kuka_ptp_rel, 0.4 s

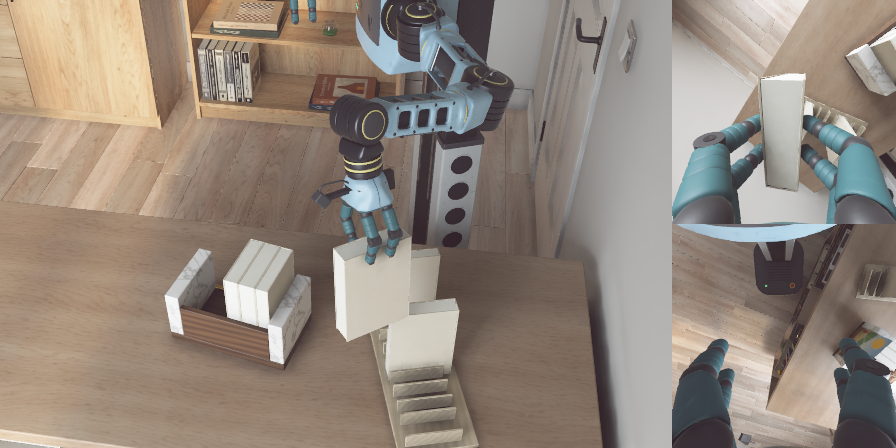R joints 124 10 -79 102 126 -98 7, 283 46 506, 0 0 -100, 0 100 0, 112, tips 19 -66 131, 19 66 131, -19 66 131, -19 -66 131. L joints 85 100 -68 78 -106 104 -101, 299 699 391, -6 22 -97, 24 -94 -23, 33, tips 19 24 130, 19 -25 131, -19 -25 131, -19 24 131. Torso joints 803. Base. Camera 599 1660 1299, -18 -74 -65, -97 24 0

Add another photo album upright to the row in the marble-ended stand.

R: PTP_REL {A1 0.05, A2 -0.05, A3 0.03, A4 0.02, A5 0.03, A6 0.01, A7 0.08}
L: PTP_REL {A1 -1.08, A2 -10.02, A3 1.72, A4 2.68, A5 -1.09, A6 6.03, A7 21.28}
L: GRIP(18.1)
